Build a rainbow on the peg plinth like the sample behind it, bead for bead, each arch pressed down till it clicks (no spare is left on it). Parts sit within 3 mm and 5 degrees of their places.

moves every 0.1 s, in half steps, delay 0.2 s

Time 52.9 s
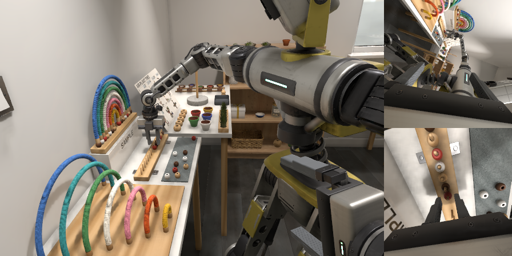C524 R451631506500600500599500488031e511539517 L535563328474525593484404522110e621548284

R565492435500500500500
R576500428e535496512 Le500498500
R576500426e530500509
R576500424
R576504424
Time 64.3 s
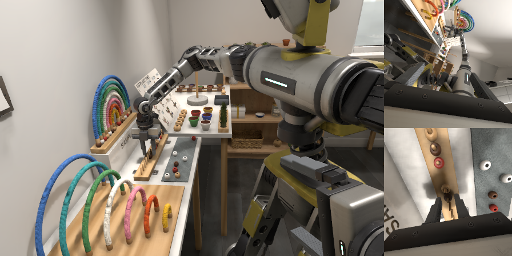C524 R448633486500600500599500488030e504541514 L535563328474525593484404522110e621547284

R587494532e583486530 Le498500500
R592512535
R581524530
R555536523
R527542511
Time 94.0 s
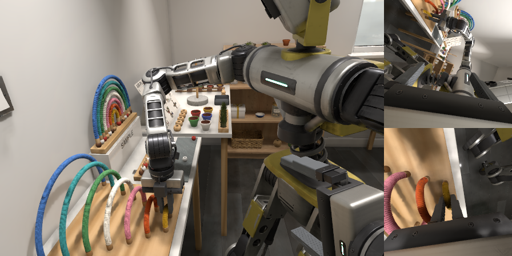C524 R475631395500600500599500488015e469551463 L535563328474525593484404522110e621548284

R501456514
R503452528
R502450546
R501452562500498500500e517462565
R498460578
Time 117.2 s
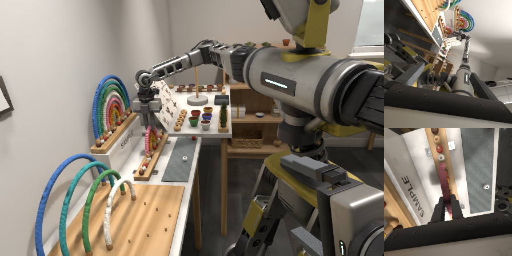C524 R450611500499600500599501488015e517537520 L535563328474525593484404522110e621548284

hold
R500490500
R500464500
R500446492
R497446474
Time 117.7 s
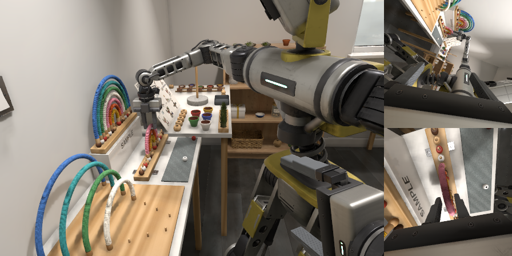C524 R450609500499600500599501488031e517537520 L535563328474525593484404522110e621548284

R494462450500500498500
R492482422
R491496405
R491500397
R489500397
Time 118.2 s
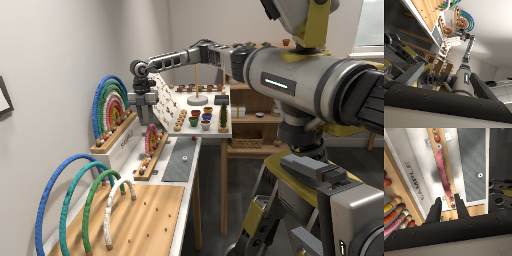C524 R449599486500600500599500488031e515537519 L535563328474525593484404522110e621548284

R489500397
R489500397
R491500395
R491500395e434500451
R489502397e435502441
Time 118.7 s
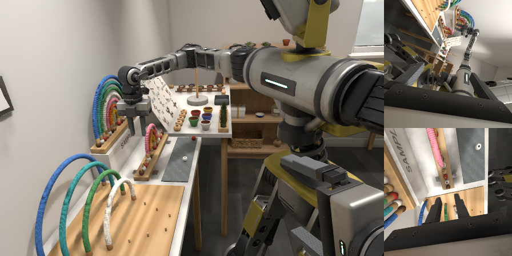C524 R446599458500600500599500488031e499539511 L535563328474525593484404522110e621548284

R487500397e439504439
R491502397
R489498397
R489498397
R491500397
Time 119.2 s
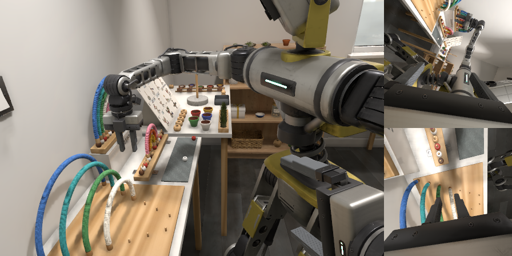C524 R443599430500600500599500488031e481540494 L535563328474525593484404522110e621548284

R491502399
R490504409
R493508430
R496508454
R497506478
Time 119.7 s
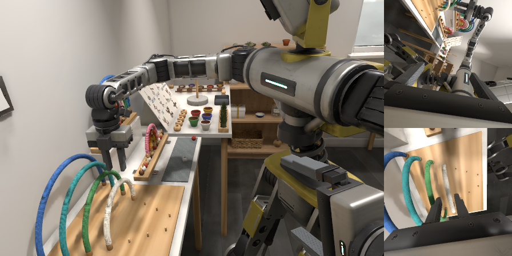C524 R441600404500600500599500488031e470542472 L535563328474525593484404522110e621548284

hold
R500500502
hold
R500510502
R500538502
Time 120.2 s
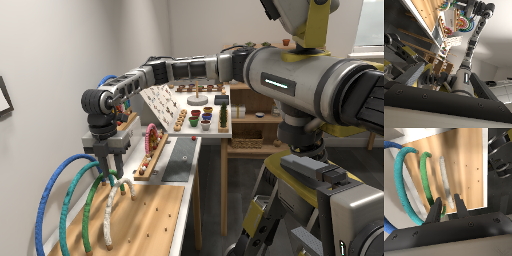C524 R440601400500600500599500488031e468543466 L535563328474525593484404522110e621548284

R500558502
R500556500
R500538500
R500518500
hold
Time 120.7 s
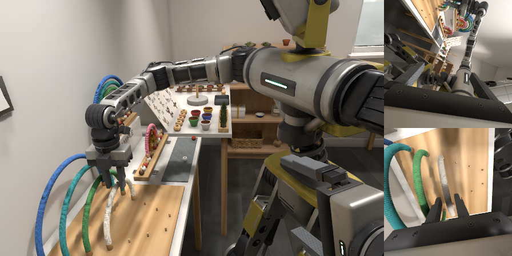C524 R440611400500600500599500488031e468547466 L535563328474525593484404522110e621548284

hold
R502500500500500500469
hold
R500500500
hold
R500494500
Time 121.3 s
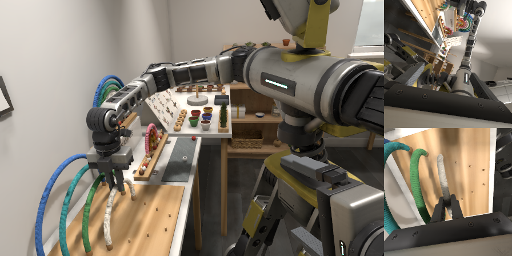C524 R440613400500600500599500488015e469548466 L535563328474525593484404522110e621548284

R500478500
R500460506e498474506
R505450518
R510448535500502500500
R516450551
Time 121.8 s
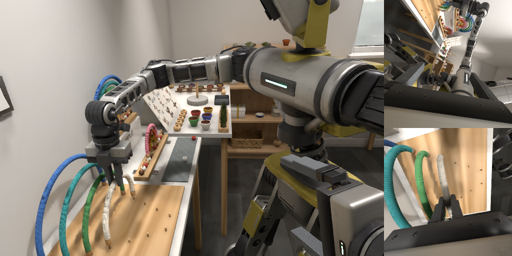C524 R440607401500600500599500488015e468546467 L535563328474525593484404522110e621548284

R517452567500504500500
R522460583500504498500
R525470595500504498500
R529480604502506500500
R529486606502506500500
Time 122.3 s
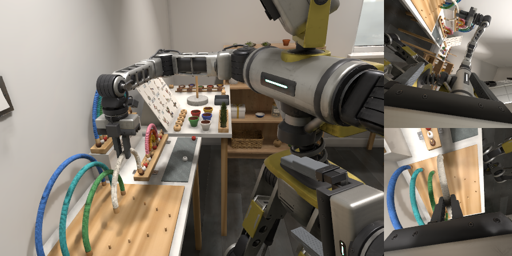C524 R445595418500600499599500485015e474540482 L535563328474525593484404522110e621548284

R527490605500504498500
R525496607500504498500
R525502609500506500500
R523504609
R521506609
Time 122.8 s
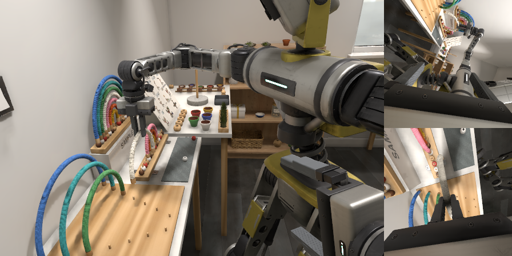C524 R453592447500600500598500481015e491538505 L535563328474525593484404522110e621548284

R517508609502502498500
R513510609
R507512606500500500500
R501514602500498500500e557498521
R493516594502496500500e537502512
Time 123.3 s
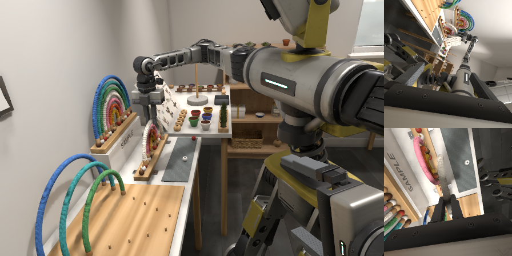C524 R457594477500600500598500479015e514537519 L535563328474525593484404522110e621548284

R482516575502492500500e514504507
R473516557500490500500
R466518536500490500500
R469514519502490500500
R482506505
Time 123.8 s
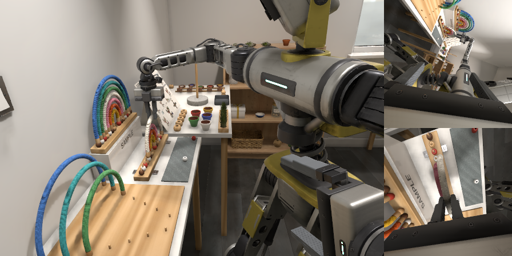C524 R453598498500600499599500485015e522537521 L535563328474525593485404522110e621549284

hold
hold
hold
R500504500
R500506500
R500512500
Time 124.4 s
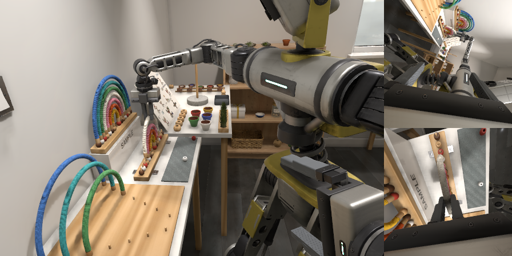C524 R450600499500600500599500488015e518537520 L535563328474525593484404522110e621549284

R500516500
R500520500
R500524500
R500526500
R500528500
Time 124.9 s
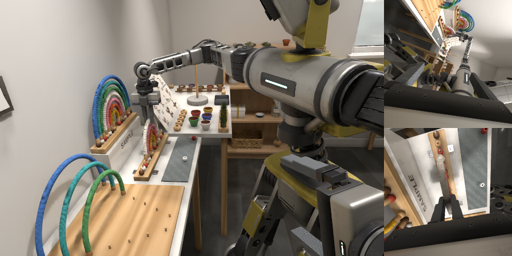C524 R450603499500600500599500488015e518537520 L535563328474525593484404522110e621549284

R500530500
hold
R500512500
R500498500
R500496500
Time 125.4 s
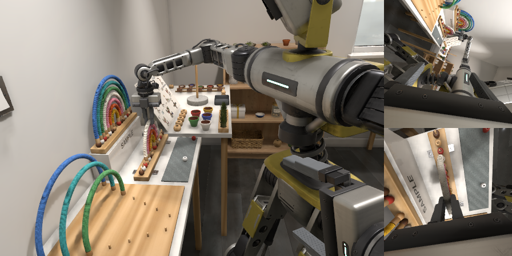C524 R450605500499600501599501488015e518537520 L536564328474525593485404521110e621548284

hold
hold
hold
R500500500500500500500
hold
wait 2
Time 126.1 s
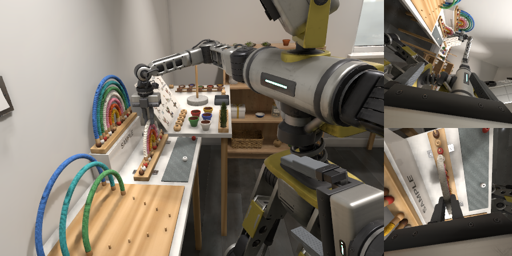C524 R450605500500600501599500488015e518537520 L535563328474525593484404522110e621549284

R500500500500500500516
hold
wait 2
R500490500
R500464498
R498446490
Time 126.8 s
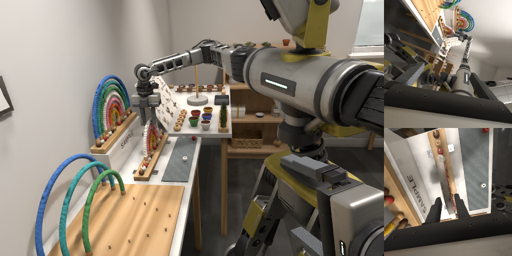C524 R450605500500600501599500488031e518537520 L535563328474525593484404522110e621549284

R495448474
R488464449
R482482423
R479496407
R479500401
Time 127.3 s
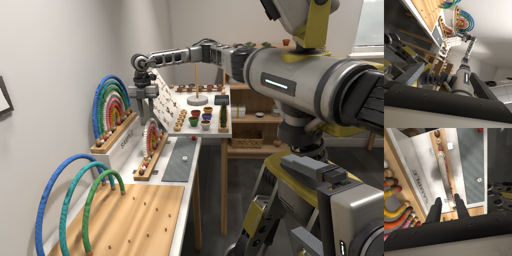C524 R449594494500600500599500488031e516537519 L535563328474525593484404522110e621549284

R479500399
R479500399
R479502399
R477502399
R477500399e435500445
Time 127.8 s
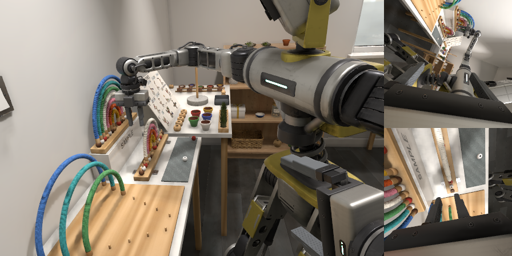C524 R443593467500600501599500488031e500538511 L535563328474525593484404522110e621549284

R479500399e437498439
R479498399e441498435
R479500399
R477500399
R477500399
